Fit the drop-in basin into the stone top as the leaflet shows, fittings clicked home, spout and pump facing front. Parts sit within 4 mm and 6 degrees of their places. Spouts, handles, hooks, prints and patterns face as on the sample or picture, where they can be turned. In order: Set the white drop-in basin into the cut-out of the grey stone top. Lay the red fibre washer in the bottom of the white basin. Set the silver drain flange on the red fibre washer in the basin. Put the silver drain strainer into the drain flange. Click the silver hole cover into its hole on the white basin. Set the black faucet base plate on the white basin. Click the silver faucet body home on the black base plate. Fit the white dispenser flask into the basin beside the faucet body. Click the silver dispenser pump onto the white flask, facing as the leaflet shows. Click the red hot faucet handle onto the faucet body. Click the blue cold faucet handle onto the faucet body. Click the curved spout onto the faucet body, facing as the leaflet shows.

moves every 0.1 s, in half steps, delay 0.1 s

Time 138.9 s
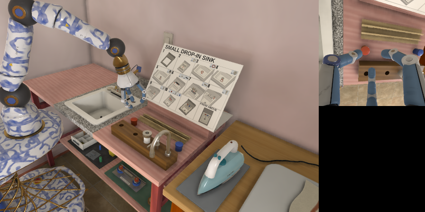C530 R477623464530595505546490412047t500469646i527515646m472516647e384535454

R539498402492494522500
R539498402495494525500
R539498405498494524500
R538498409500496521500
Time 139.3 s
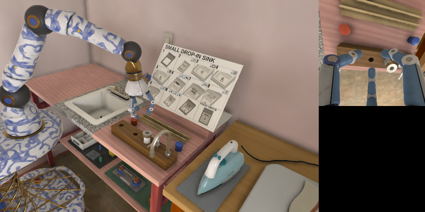C530 R485623443516599500551492415047t500469646i527515646m472516647e399542450

R533500418501496517500
R524506439
R517514459500500503500
R507510482499500502500
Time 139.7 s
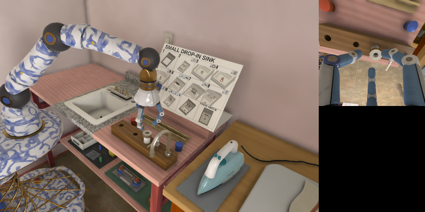C530 R493623423501600500555500417047t500469646i527515646m472516647e414553442

hold
hold
R500500500
hold
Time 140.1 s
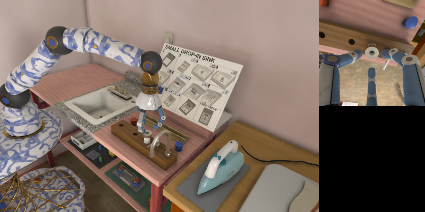C530 R494625421500600500555500417047t500469646i527515646m472516647e415555441

R500510500
R500528503
R500538503
R499538502
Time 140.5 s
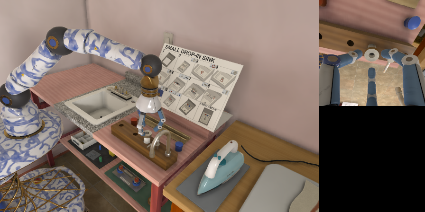C530 R494627421500600500555500417047t500469646i527515646m472516647e416555441

R500526500
R500512500
hold
hold
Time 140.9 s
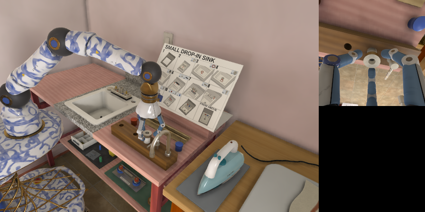C530 R494633421500600500555500417047t500469646i527515646m472516647e417556441

Rt500504500i496498500m505497499
hold
Rt500504501m505497500
Rt500504500i497498500m504498500
Rt500505500i497498500m504498500
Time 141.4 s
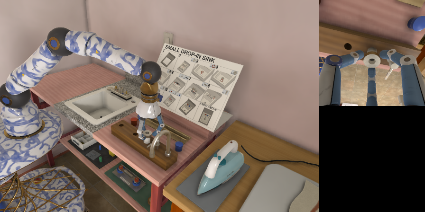C530 R494633421500600500555500417039t500472646i524514646m476514646e416556441

Rt500506500i497498501m504498500
Rt500501500i499500500m501500500
Rt500508496i490494495m511494495
Rt500515492i480488488m520488488
Rt500521489i474485484m526484483
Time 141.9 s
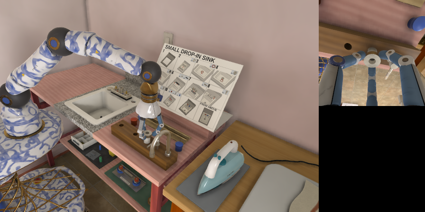C530 R494633421500600500555500417033t500476647i522513647m479512647e416556441

Rt500520490m525485484
Ri475486486m524486486
hold
hold
R500476500
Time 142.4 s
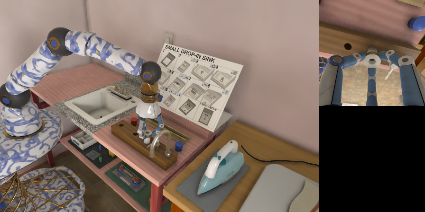C530 R494633421500600500555500417030t500478646i520512645m481511645e416556441

R499452502
R496430507501498498500
R490424518501494496500
R471440549498488487500
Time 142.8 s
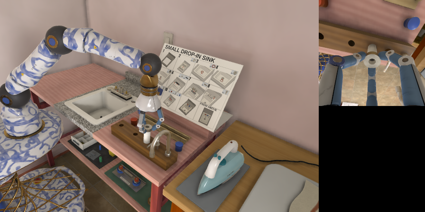C530 R494627421500600500555500417030t500478646i520512645m481511645e415554442

R452464577496480480500i476484486
R443482591495476475500
R445492589495474475500
R447496589497470476500
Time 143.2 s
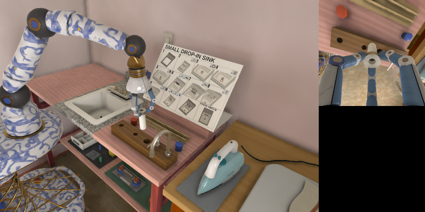C530 R485615436514599498565489425030t500478646i521512646m481511645e397541448

R451500587498468480500
R456500591499468483500
R459500597499466486500
R465500602498462493500
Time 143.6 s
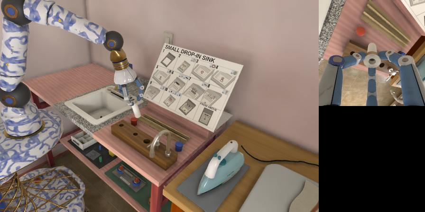C530 R475615455530595501578476442030t500478646i521512646m481511645e378533451

R476500605497462500500
R487500605496464507500
R492498604494466513500
R499500602493466518500
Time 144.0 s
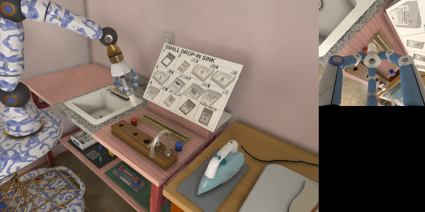C530 R470615478531595507590473465030t500477646i521512646m481511645e375532454

R506502600493468520500
R510506598490472523500e580536539
R510514598489474525500
R510530590490476521500
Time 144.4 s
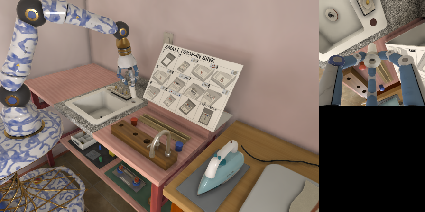C530 R469615497517598507598484487030t500477646i521512646m481511645e389538461

R507546577491480516500
R504552548494488510500
R502550520498494506500
R500530503i475485485
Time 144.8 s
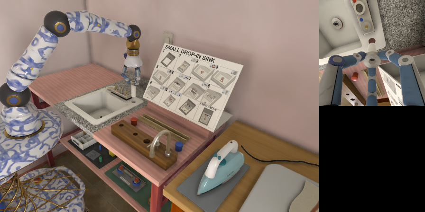C530 R471625515501600500600499504030t500478646i521512646m481511645e403548472

hold
hold
hold
R500502500
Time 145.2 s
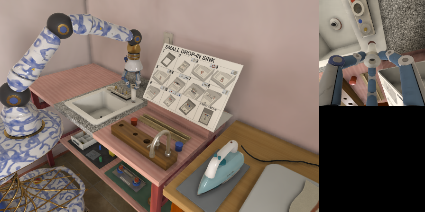C530 R471628516500600500600500505030t500478646i521512646m481511645e404549472

R500506500502498501500
R498510499
R498512499502500501500
R500510500
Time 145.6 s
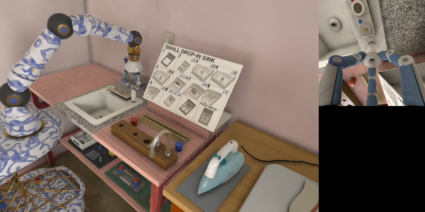C530 R471630516499600500600501506030t500478646i521512646m481511645e404549472

R503508500
R500508500
R500510500
R500510500
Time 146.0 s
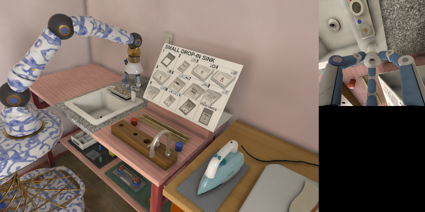C530 R471632516499600501600501506030t500478646i521512646m481511645e405550472

R500508500
R498504499
hold
hold
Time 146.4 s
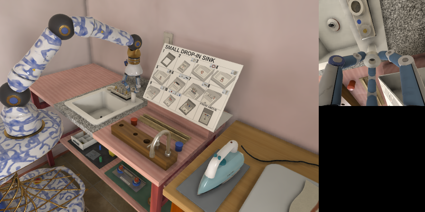C530 R471634516499600501600501506030t500478646i521512646m481511645e405550472

R500502500
R502520501
R502540501m523486487
R500556500
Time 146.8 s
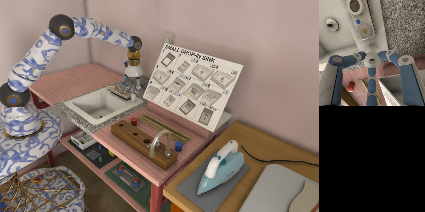C530 R471637516499600501600501505030t500478646i521512646m481511645e406550473

R500560500
R502552501
R499538502
R499520502
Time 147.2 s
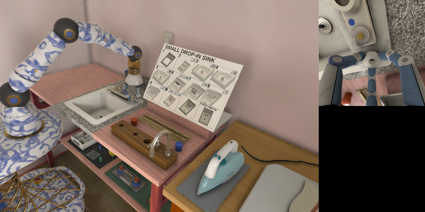C530 R471648516499600500600501505030t500477646i520512646m481511646e409554474

Rt500515493i481489489m518489490
R502504501t500505498i493496497m507496497
Rt500499500i501500500m500501500
Rt500499500i501501500m499501500
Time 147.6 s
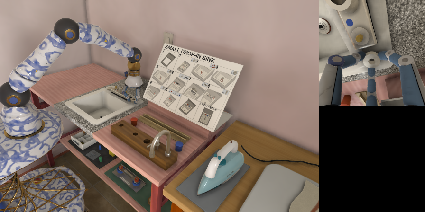C530 R471650516499600501600501505031t500476646i521512645m480511645e409554475

Rt500499500i502501500m499501500
Rt500498500i502501500m498502500
hold
Ri502501501m498502501
hold
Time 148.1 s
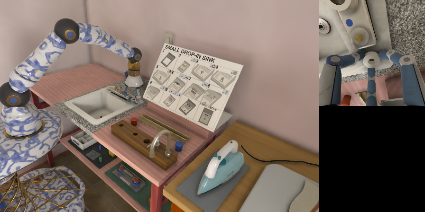C530 R471650516499600501600501505034t500475646i522513645m478511645e409554475

Rt500498500i503502501
Rm498502501
hold
Ri503502501m498503501
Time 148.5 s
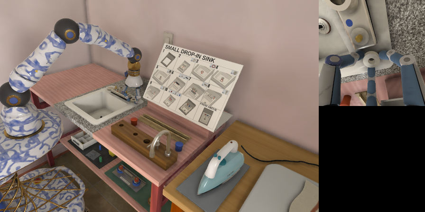C530 R471650516499600501600501505036t500473646i522513645m478512645e409554475

R500500500t500500501i501501502m499502502
R498478499501500498500t500501500i498499500m502500500
R498452496503502497500t500510497i487493495m513493495
R491432479506506487500t500519493i477487488m523487488
R484432460510510477500t500517492i479488488m521488488
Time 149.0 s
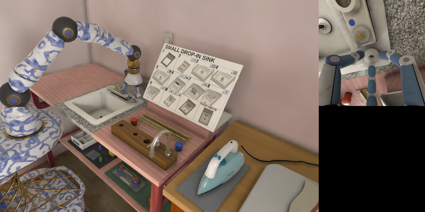C530 R471645516501600502600499505030t500476645i519511645m481511645e407552473

R472440437513514472500t500494503i508504505m492505505
R467456422513518472500t500486507i515510509m484510509
R463470408511520478500
R460480400507522485500
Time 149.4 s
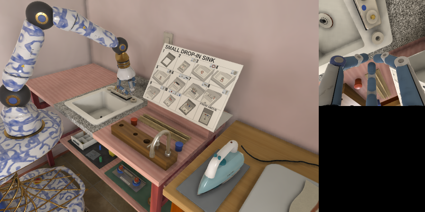C530 R467634506518598509598483496011t500483643i511506642m490505642e388538463

R458486395502524494500
R458490395498524499500i501500500
R461494398497522500500
R463494402497520497500
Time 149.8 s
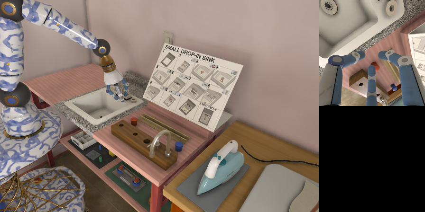C530 R458629482530595509593473477033t500475647i521513647m479512647e371532453

R466496413498516496500
R473498430500510494500
R486498461
R496498486
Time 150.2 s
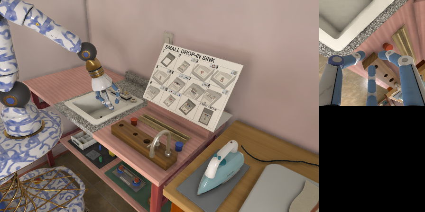C530 R451628463534594505589470466033t500475647i521512647m479512647e359530449

hold
hold
hold
B500494500
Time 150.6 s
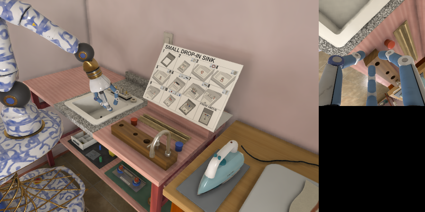C530 R450628461534594505589469466033t500475647i521512647m479512647e358530449

B500483500
B500470500
B501460500
B501453500
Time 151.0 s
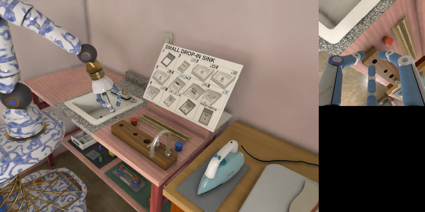C530 R455628457534594504589469466033t500475647i521512647m479512647e363530444

B501450500
B500451500
B500454500
B500460500
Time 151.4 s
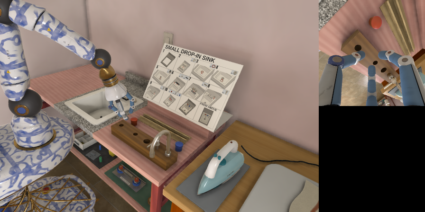C530 R472628444534594505589469466033t500475647i521512647m479512647e379530431

B501470500
B501482500
hold
hold
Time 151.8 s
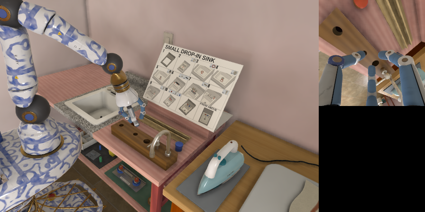C530 R482628435534594505589470466033t500475647i521512647m479512647e390530423

hold
hold
R508480494502504504500
R516460485502510510500
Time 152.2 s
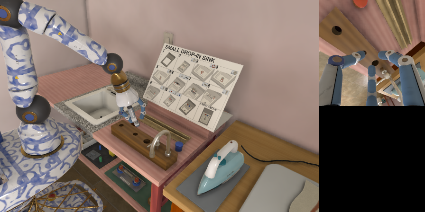C530 R482628435534594505589469466033t500475647i521512647m479512647e390530423

R532460469502516513500
R548468457501522514500
R557480446501526517500
R557488446503528518500
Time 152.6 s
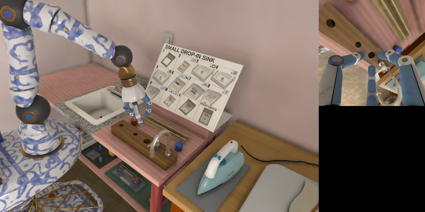C530 R488620429526596503587478456033t500475647i521512647m479512647e396531423

R553492451502526523500
R549496455499520526500
R544502458498516524500
R538508464499512520500
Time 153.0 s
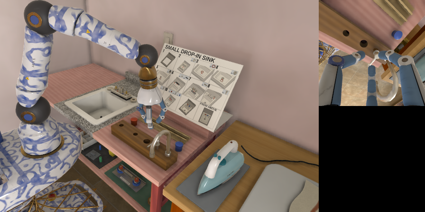C530 R498619419512599501581491441033t500475647i521512647m479512647e415535424

R524524478501506511500
R509538492
R498528499500500500500
hold
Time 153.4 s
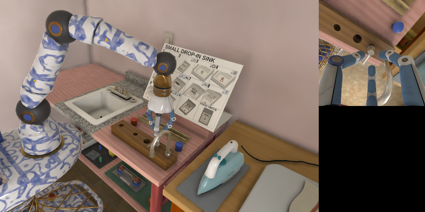C530 R504622413500600500577500436033t500475647i521512647m479512647e427540424

hold
hold
R499518502
R498540499500502500500
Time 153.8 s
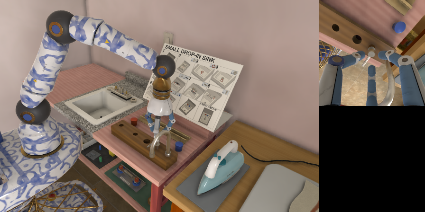C530 R504625413500600500577500436033t500475647i521512647m479512647e427540424

R498552499
R498554499
R498548499
R498538499
